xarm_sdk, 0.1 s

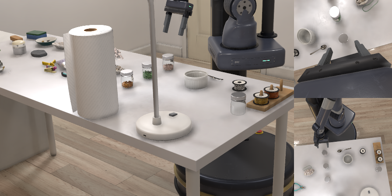R 141 -287 156, 26 -29 -92, -74 -67 0, 74. Camera 2070 -439 636, -93 1 -37, 4 100 -5
arm.set_servo_cartesian([140.6, -286.9, 155.8, 180.0, -22.8, -47.8])
arm.set_gripper_position(573)

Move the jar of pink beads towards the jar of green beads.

finish()
